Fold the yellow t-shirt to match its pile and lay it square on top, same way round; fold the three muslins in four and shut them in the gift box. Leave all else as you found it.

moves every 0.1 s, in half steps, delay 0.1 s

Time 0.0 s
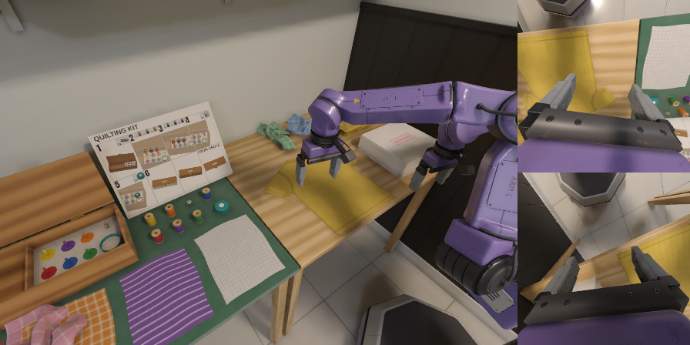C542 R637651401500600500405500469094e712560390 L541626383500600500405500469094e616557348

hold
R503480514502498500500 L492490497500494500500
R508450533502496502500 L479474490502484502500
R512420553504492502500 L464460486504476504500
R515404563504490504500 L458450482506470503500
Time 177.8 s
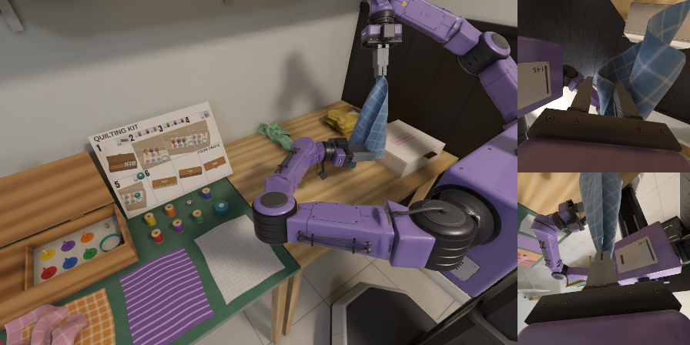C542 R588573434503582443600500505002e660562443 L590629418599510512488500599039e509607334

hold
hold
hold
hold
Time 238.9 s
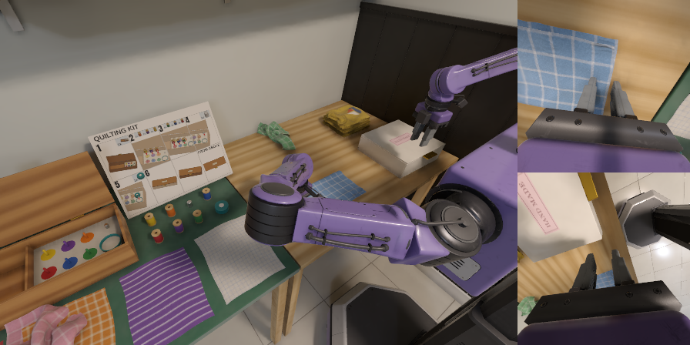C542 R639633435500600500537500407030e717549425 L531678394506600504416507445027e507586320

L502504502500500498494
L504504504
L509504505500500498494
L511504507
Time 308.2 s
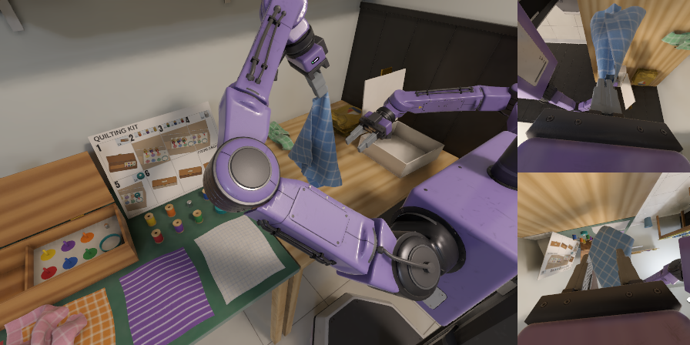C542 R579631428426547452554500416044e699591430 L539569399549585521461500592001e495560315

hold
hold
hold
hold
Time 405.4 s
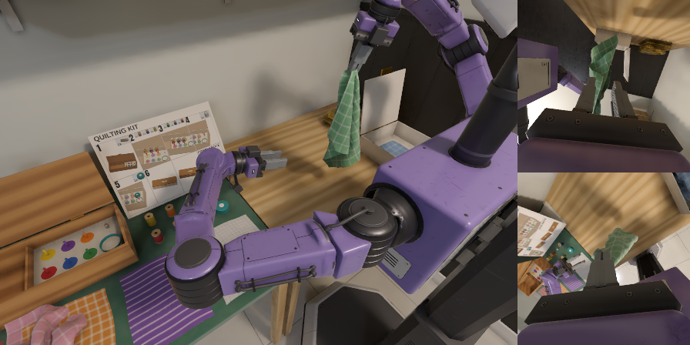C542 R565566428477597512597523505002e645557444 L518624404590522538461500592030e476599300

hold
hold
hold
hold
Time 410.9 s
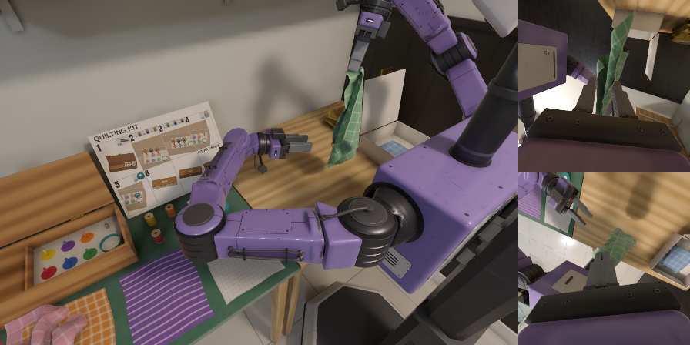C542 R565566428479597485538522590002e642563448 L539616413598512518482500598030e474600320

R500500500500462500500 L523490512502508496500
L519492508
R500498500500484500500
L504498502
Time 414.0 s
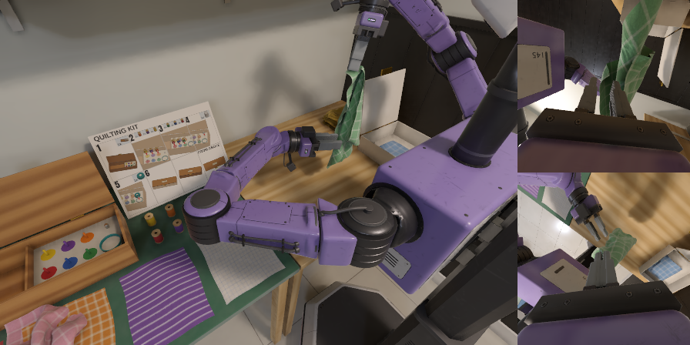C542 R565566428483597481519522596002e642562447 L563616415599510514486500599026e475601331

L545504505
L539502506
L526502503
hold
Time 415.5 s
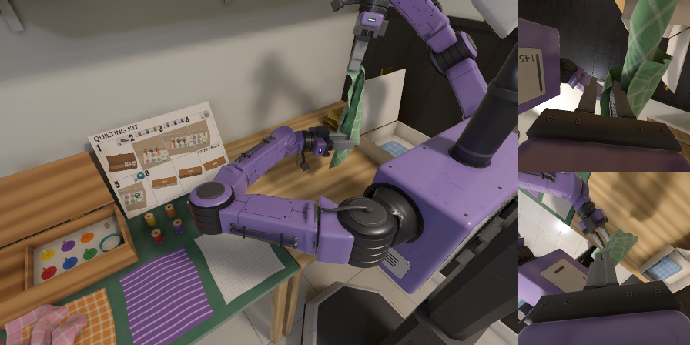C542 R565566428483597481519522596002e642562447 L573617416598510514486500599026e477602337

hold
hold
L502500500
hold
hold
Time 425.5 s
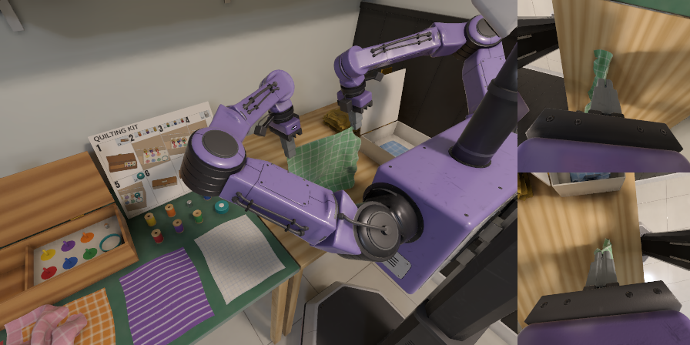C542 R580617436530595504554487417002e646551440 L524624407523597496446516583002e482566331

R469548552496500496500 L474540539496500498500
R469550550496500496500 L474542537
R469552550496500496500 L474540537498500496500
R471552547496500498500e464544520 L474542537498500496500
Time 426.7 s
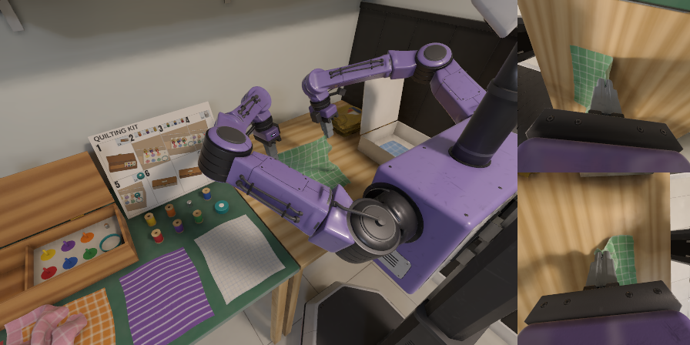C542 R566641458535593496553477418002e628570447 L512643425527596489448524582002e484576349

R473556545496500498500 L476542537498498498500
R480542534498500498500 L483532526
L490518515
hold
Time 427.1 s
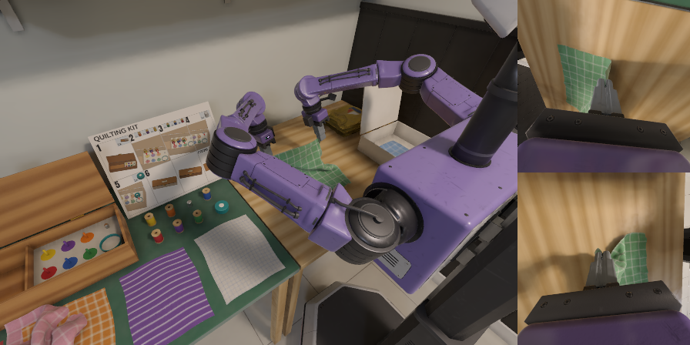C542 R561649465536593494552474419002e620578447 L508650431529595488447526581002e487581355

hold
hold
hold
hold
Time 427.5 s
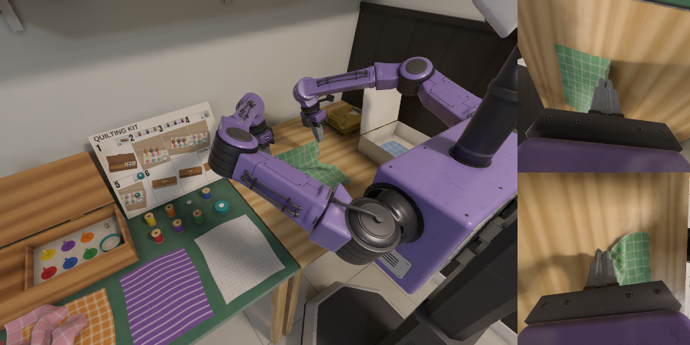C542 R561650466536593494552474419002e619579447 L508651431528595488447526581002e487581356

hold
hold
hold
hold
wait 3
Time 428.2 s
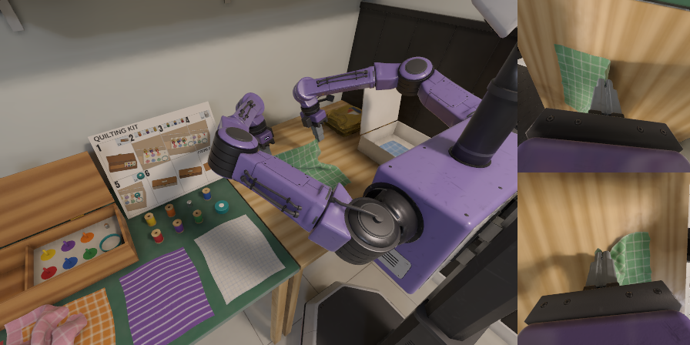C542 R561650466536593494552474419002e619579447 L508651431529595488447526581002e487581356

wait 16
R492516517504500502500 L491514513504500504500
R481530532509500505500 L481530526509500505500
R473546545511500507500e476544499 L474544537511500507500
R469552550513498509500 L470550541513500509500
R469554552513498509500 L470552541513500509500
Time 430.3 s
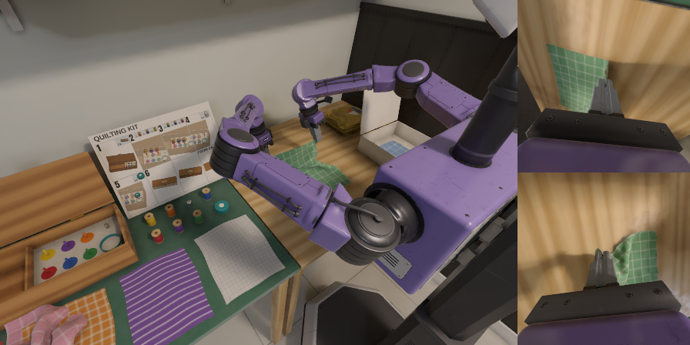C542 R559653469535594497553478418002e617582447 L506654434527596491447522582002e487583357

R471554549515500508500 L470550541513500509500
R471554547515500508500 L470550539513500509500e508536519
R471556547515500508500 L470552539513500511500e508538515
R473558547515500508500 L472554539513500511500e510536517
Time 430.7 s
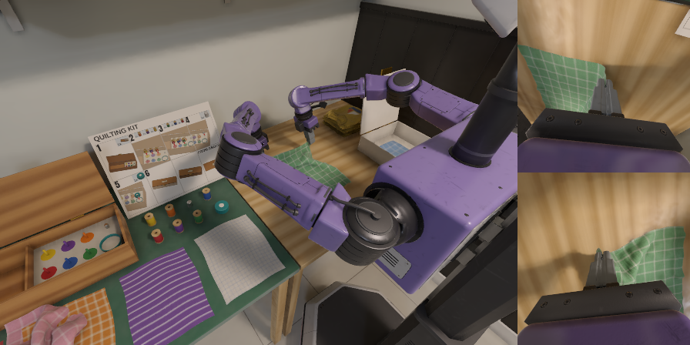C542 R554662477531595503554485417002e613589445 L502662441523597497446515583002e489588361

R475556545513500509500 L474552537513500509500
R484540534 L481538526511500507500
R490524521506498503500
hold
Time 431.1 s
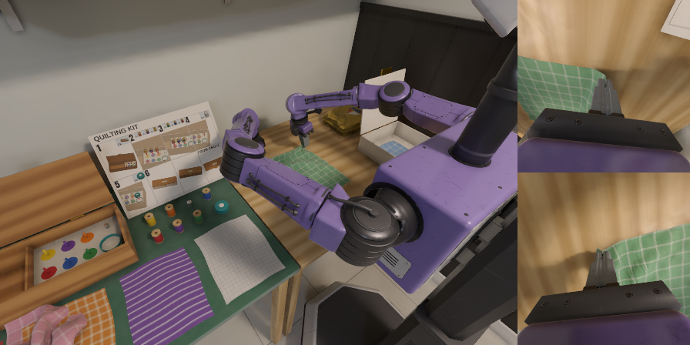C542 R550670484526596509554493416002e608596443 L498670447519598504446507584002e491593364

R500502504
R502500502502500500500 L496500498
hold
hold
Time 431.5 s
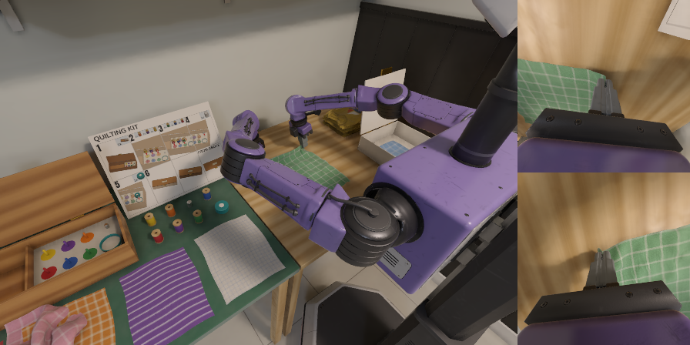C542 R549671485526596511555495416002e607597442 L497671447518598505446505584002e491593364

hold
hold
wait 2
R511496489504500502500 L506494485504500504500
R520490476509500505500 L515488472507500505500
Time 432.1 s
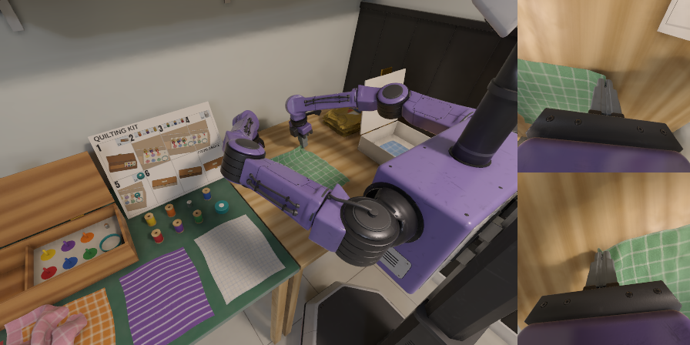C542 R549671485525596511554495416002e608597443 L497671447518598505446505584002e491593364

R528480463511500507500 L524480459511500507500
R534472456511500507500e568440533 L529472453511500507500
R537462452509500505500e565444527 L531462448511500507500
R537456450508500503500 L532454446
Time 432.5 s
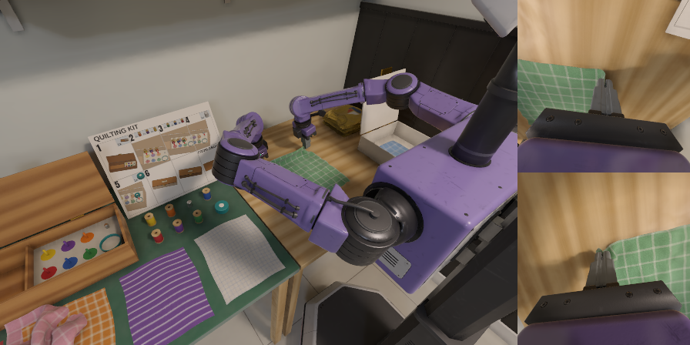C542 R552669480522596516555501416002e615589447 L500669443514598510446499584002e487589358

R539450448506502503500 L534448444506500503500
R540448443506502501500 L536448442504500504500e480460442
R544454441506502501500 L538454438504500504500e479466438
R546462439506500501500 L539460435504500504500e481472440
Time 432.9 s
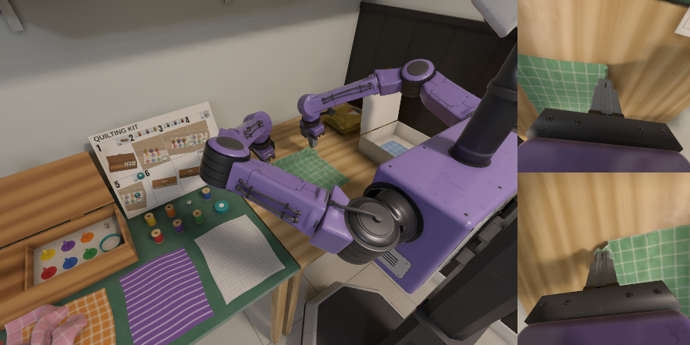C542 R558661471519596520554506416002e626578450 L506661433512598515446494584002e482581346

R546472437506500503500 L541470433504500504500e484474441
R546480437 L543478433505500506500e486478445
R547492435504500504500 L543492431505500506500
R547504435506500501500 L543504431505500506500
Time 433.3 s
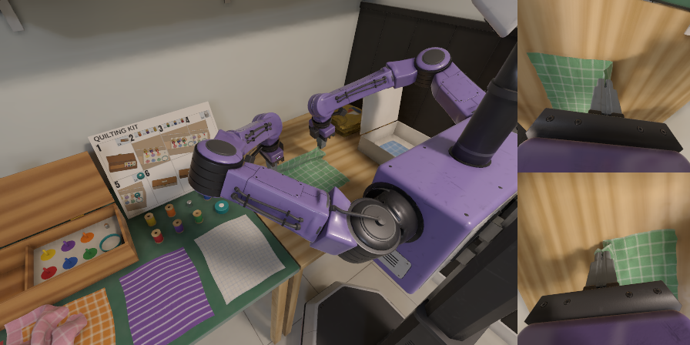C542 R564657462518596523554510417002e632573450 L512657425510598517446491584002e480578340

R547518435506500503500e528484499 L543518433506500503500
R546528437506500501500e520492500 L541526433506500503500
R544538441506502503500e514500502 L539538435506500503500
R542546443e506504503 L538544440504500504500
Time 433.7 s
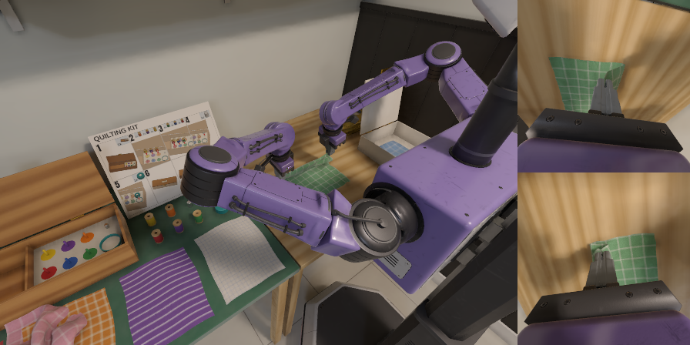C542 R571658452516595526554514417002e637569450 L519658415508598521446487583002e478577333

R540552445504500502500e500508504 L536552444504500504500
R539558448504500502500e494514505 L534556446504500504500
R537562450506500501500 L534562446504500504500
R533562454506500503500 L531560448
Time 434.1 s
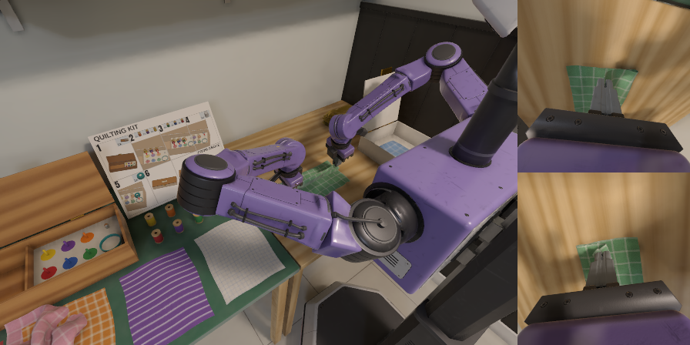C542 R576665444514595528554516417002e637570450 L525666406506597523447483583002e477579330

R524546465 L524544461502500502500
R516528480
hold
hold
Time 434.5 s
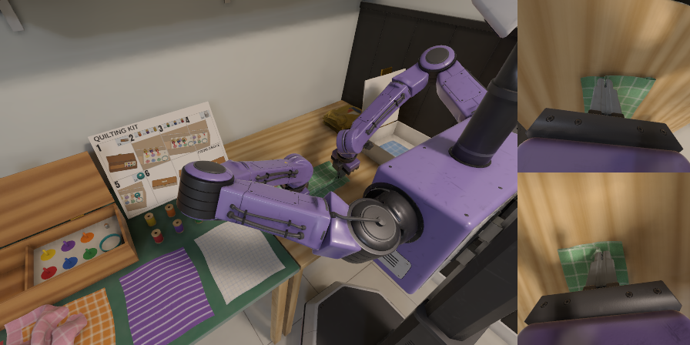C542 R580673437512594531554520418002e635572450 L529673399505597525447481583002e476582330

hold
hold
R508500495514504499500 L501504494
R511500491528506501500 L505506489502500502500
R516500484540508500500e426474466 L508508483
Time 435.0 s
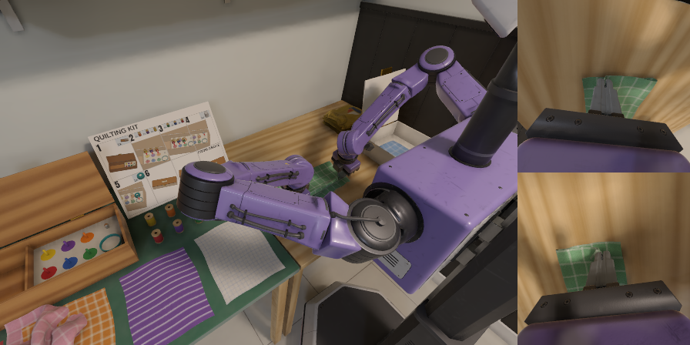C542 R581674437513594531553520418002e634572450 L529674399505597525447481583002e476582330

R516500482546508501500e411474455 L508508481
R518498480548510501500e400476444 L510508481
R518498484546510501500e399482438 L508508483
R515498488534506500500 L507506487500500502500
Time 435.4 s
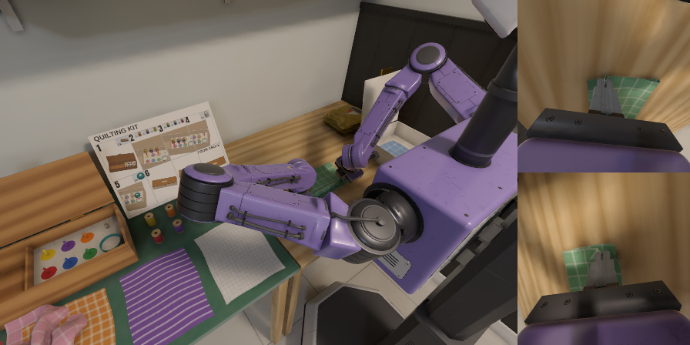C542 R583674434514585551550539422002e622568444 L531675397504596526447480582002e476583330

R509500493520504500500
hold
R504500502504502500500
hold
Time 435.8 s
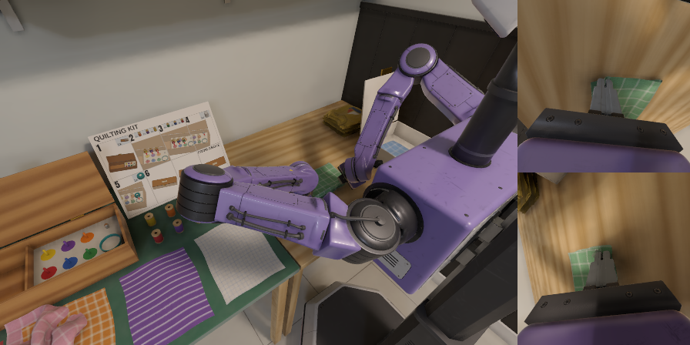C542 R584673433514577562547550427002e613567438 L532676395504596527447479582002e476583330

hold
hold
R504500502500500498518 L498500498500498500528
hold
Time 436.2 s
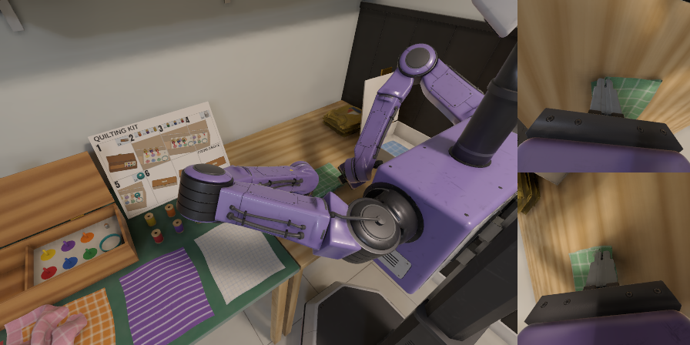C542 R584673433514577563547550427002e612567438 L532676395504596526447479582002e476583330

hold
hold
hold
hold
R503490492 L500488500
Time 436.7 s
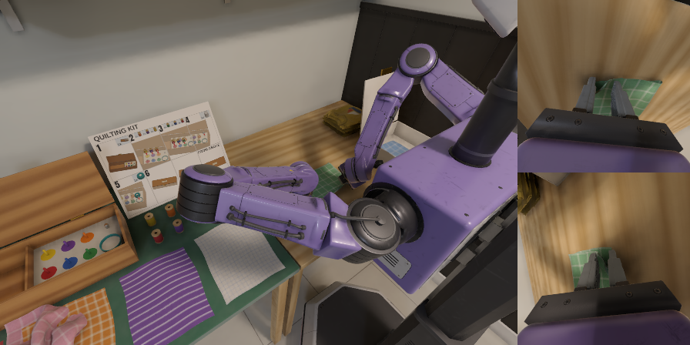C542 R585673433515577562547550427020e613567438 L531676395503596526446479582030e476583329

R508474479 L500468500
R509466475 L500458500
R508474479
R505486489
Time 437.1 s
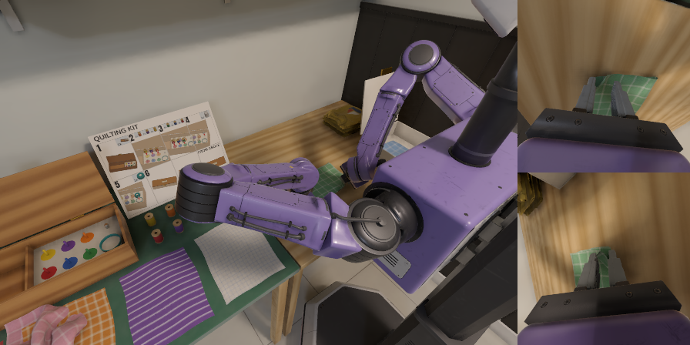C542 R585670430515577562547550427020e613564437 L531671395503596527446479582030e476581328

hold
hold
hold
R498490502490508505524 L500492500498500498500e500502496
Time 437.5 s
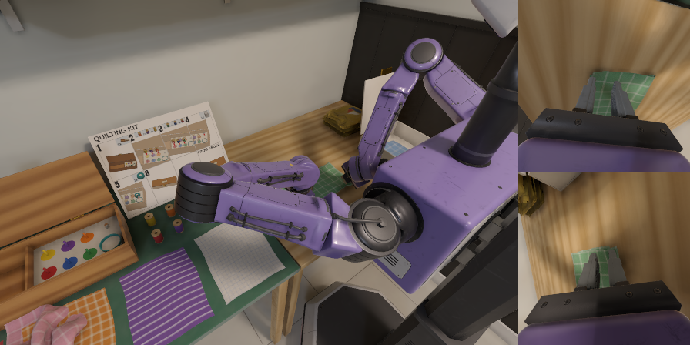C542 R586669430515577562547550427020e613563436 L531670395503596526446479582030e476580327

R497480506481514510500 L500484500495500494500e499500490
R497472512471520513500 L496478502493500493500
R498470514467522516500e602496547 L496474502491500491500
R498472514467522516500e601504543 L494474501491500493500
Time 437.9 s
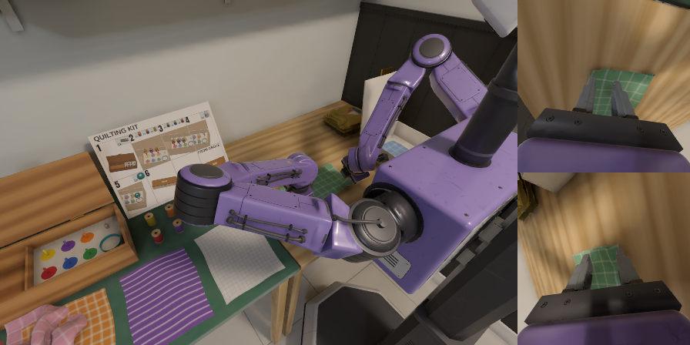C542 R585666431516583554540544420044e620561439 L531668395506597524446483582030e476580326

R495474513467524516500e597510538 L492474501489500491500
R495480513469524515500 L488474499491502493500
R495486513469526515500 L488474499489502491500
R496494515475530515500 L486474499491500491500
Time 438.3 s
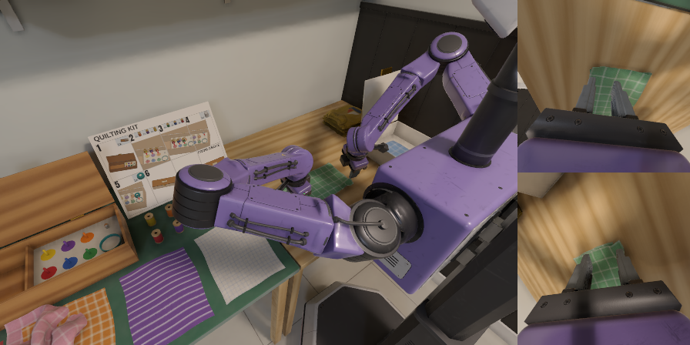C542 R585662433514592536525532409044e635562446 L530664395510598519446489583030e476579324

R496498517483536514500 L486472501491500491500
R496500519489542511500 L486472501491500491500
R496500519493546511500e519506506 L484472502491500491500
R496500519493546511500 L484472500493500493500
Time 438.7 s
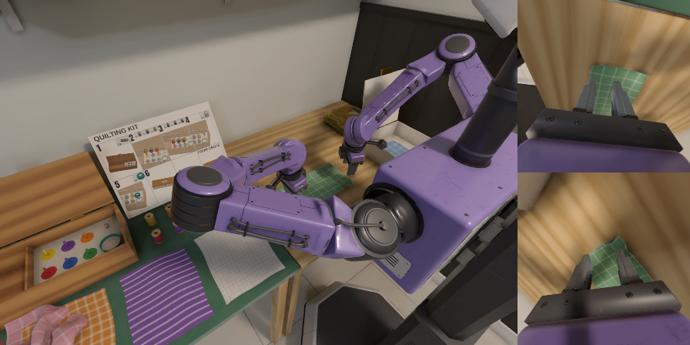C542 R584662435513596524505524403044e643564448 L528660396515598514446496584030e476578321

R496500519493546511500 L482472502497500494500
R496500519493546511500 L480472502499498494500
R494498519493546511500 L478472502502498496500
R494498519493546511500 L474470503502498496500
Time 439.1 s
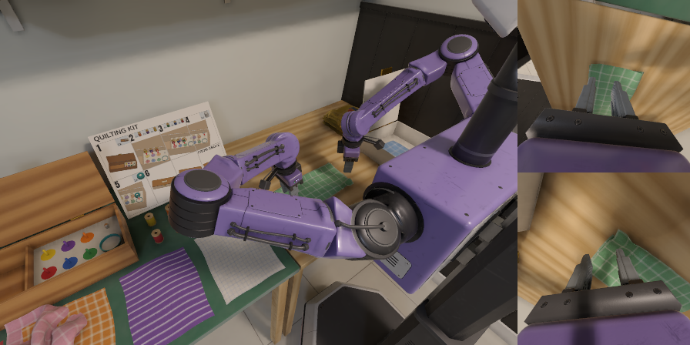C542 R583662438512598517479520404044e645565449 L525655396519597512445500584030e476578319

R494500519491546511500e523508506 L470470503504498496500
R494500519491544513500 L468470503504498496500
R494500519491544513500 L466470502504498496500
R494500519493546513500 L464470502504498496500
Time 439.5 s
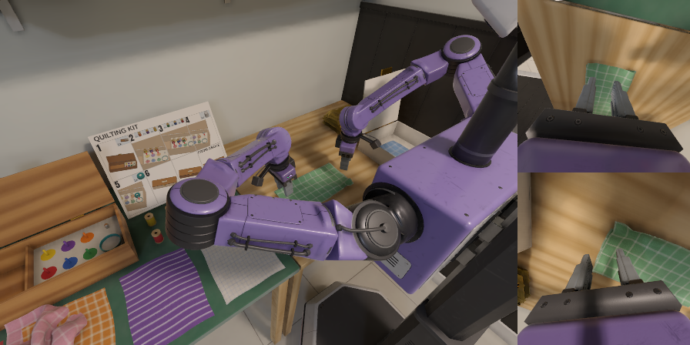C542 R582662441509599510455513412044e648565449 L520651396521597514444500583030e476578314

R494500519493546511500 L462470502502498496500
R494500521493546511500e518506502 L460470502502498496500
R492500521493546511500e519508504 L458468502502498496500
R492500521493546511500 L456468503504498496500
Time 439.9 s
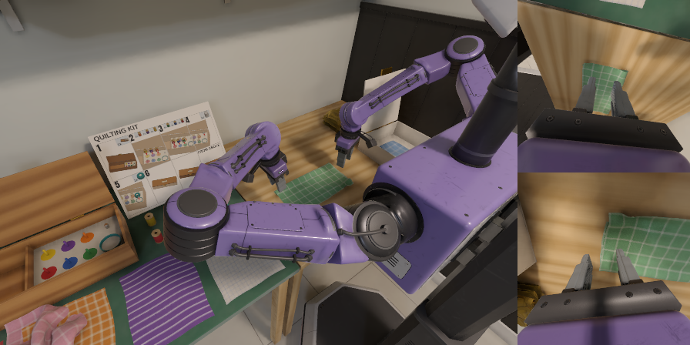C542 R581662444505600504434507425044e651566449 L514646397523596516443500582030e476579309

R492500519493542511500 L458470500504498496500
R496500515495530509500 L468478499
R497498508496518504500
hold
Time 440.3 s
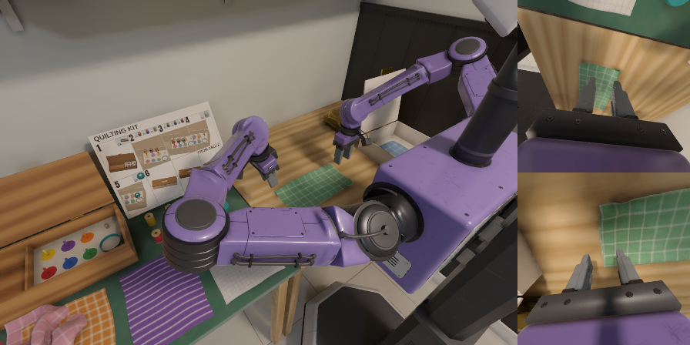C542 R580662447500600500419500441044e654567450 L508641397525595518443500582030e477580305

hold
R500500500
hold
R502514498
R503538494498504502500
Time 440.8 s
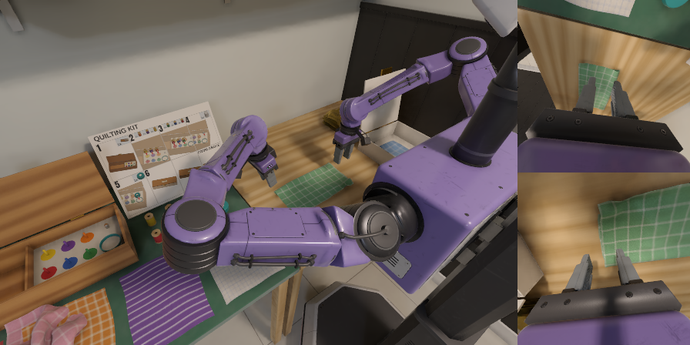C542 R580662447500600500418500443044e654567450 L507641397525595518442500582030e477580305

R507560491498508504500e491530511
R507570491498508504500e494536515
R505568493498508504500
R504558496
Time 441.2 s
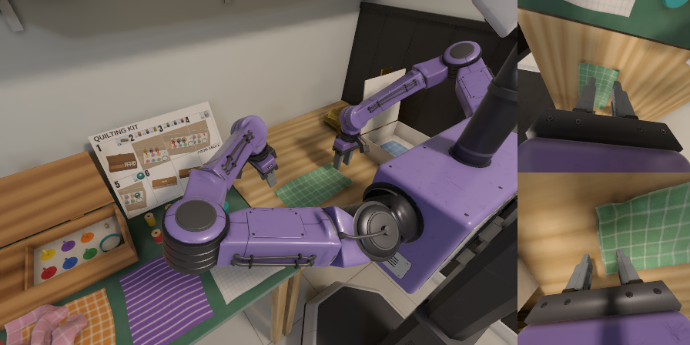C542 R581670446499600499416498446044e653570451 L508641397525595518442500582030e477580305

R502544498
R500532498
R500520500
R500512500
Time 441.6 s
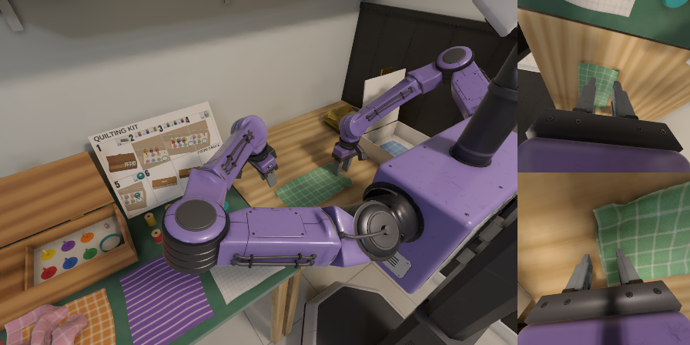C542 R581677446498600499415497447044e651574453 L508641397525595518442500582030e477580305

hold
hold
hold
R498504498500500500494
R495504494
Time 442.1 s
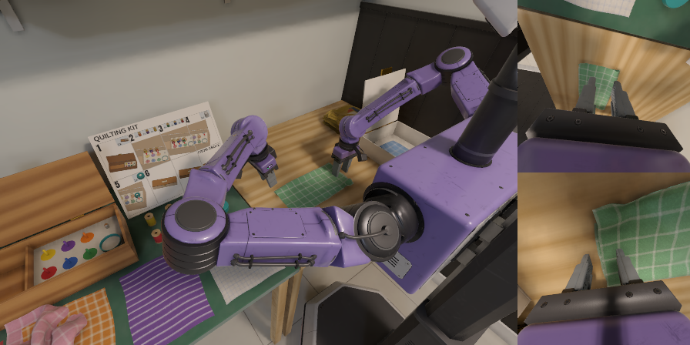C542 R581678446498600499415497447044e651574453 L508641397525595518442500582030e477580305

R491504493
R489504491500500500494
R487504491
R489504491500500500494
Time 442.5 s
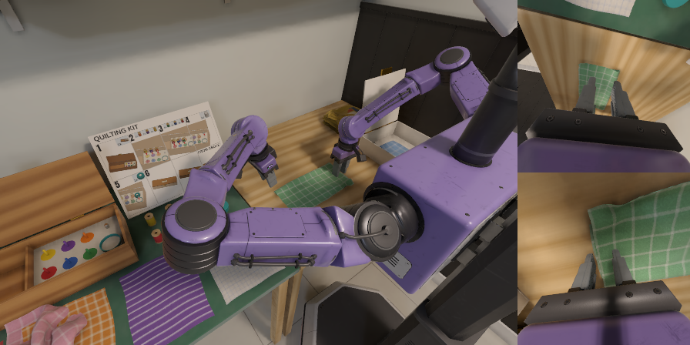C542 R580678445497600499415497447032e649574453 L508641397525595518442500582030e477580305

R489504493
R489504493500500498494
hold
R496504496500500498494
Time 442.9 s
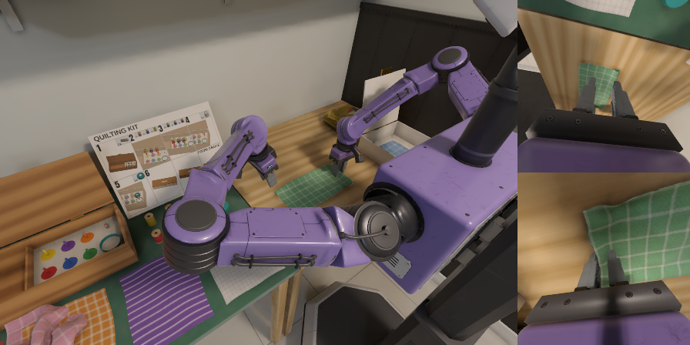C542 R578678444497600499415497447019e647574453 L508641397525595518442500582030e477580305

hold
R500506500500500500496
hold
R502506500500500500497
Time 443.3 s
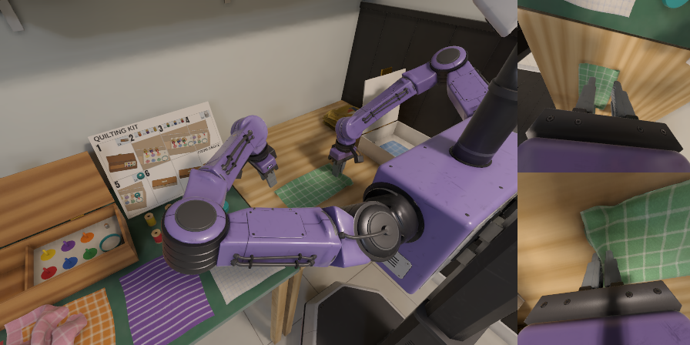C542 R578678443498600499415498447010e646574453 L508641397525595518442500582030e477580305

hold
hold
R500492500e504500500
R498476498500500500497e508494497
R491454495498500502500e517484494
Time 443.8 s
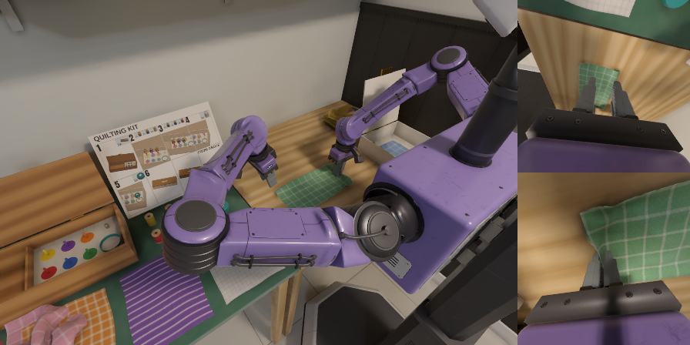C542 R578678443498600499415497447009e646574453 L508641397525595518442500582030e477580305

R489438493496500504500e523476491
R491448491
R495468494
R498488498
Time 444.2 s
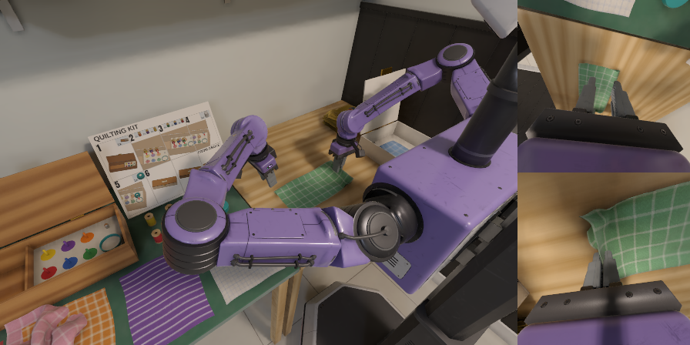C542 R576670442496600498415495447007e649571452 L508641397525595518442500582030e477581305

hold
hold
hold
R495480494
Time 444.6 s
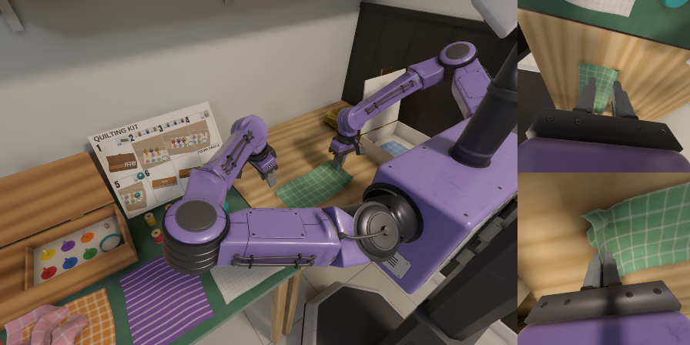C542 R576669442496600497415495448007e650570451 L507641397525595518442500582030e477581305

R489462491
R485446488
R482440486e501474490
R482440486
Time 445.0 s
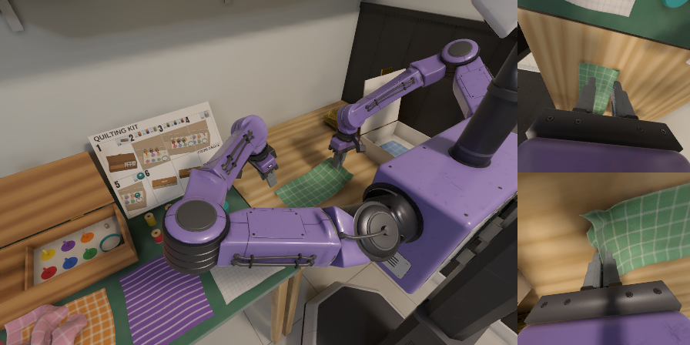C542 R575664441496600497415495447007e650568450 L508641397525595518442500582030e477581305

R482442486
R480444486
R480446486502500498500
R480446484 L500500500
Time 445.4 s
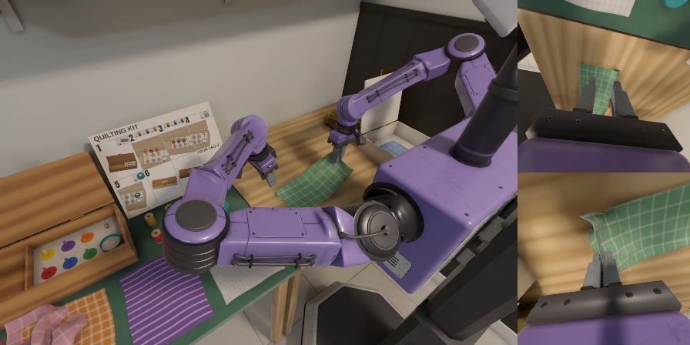C542 R572654439496600497415495448007e649562448 L508641397525595518442500582030e477580305

R480450486
R487464489e493486491
Re498496496
hold
